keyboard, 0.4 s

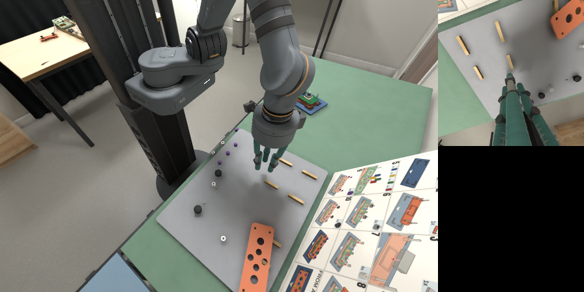R 109 495 321, 0 100 1, -24 1 -97, 27. Base. Camera 572, -4 78 62, 100 5 0

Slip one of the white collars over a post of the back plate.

> a53 f5 s80
